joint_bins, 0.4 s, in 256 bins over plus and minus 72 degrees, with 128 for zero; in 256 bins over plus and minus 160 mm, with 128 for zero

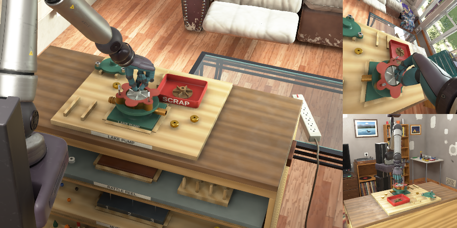R joints 5 30 -26 115 28 2 -7, 507 -233 125, 0 0 -100, 73 -69 0, 1, tips 15 38 125, 24 53 126, 6 55 125, -10 40 66, -21 39 59. Torso joints 786. Camera -941 -430 1107, 80 5 -60, 9 -100 3

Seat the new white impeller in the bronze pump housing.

130 129 131 128 128 126 128 0 129 136 126 127 125 127 128 124 127 128 128 127 128 128 127 128
